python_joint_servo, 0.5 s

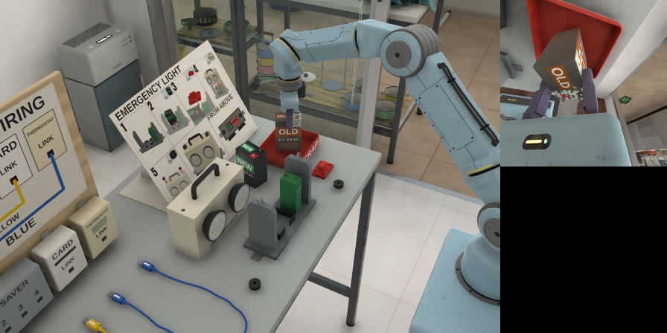R joints 25 47 17 68 -35 79 120, 666 -174 118, 1 0 -100, 50 -87 0, 47. Torso joints 456. Camera 115 893 928, 42 -65 -64, -86 -51 -4
arm.servo_j([0.430, 0.812, 0.293, 1.185, -0.616, 1.385, 2.087])
arm.gripper.move(0.047)
torso.move(0.456)

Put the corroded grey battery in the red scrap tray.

arm.servo_j([0.431, 0.832, 0.289, 1.211, -0.599, 1.331, 2.107])
arm.gripper.move(0.035)
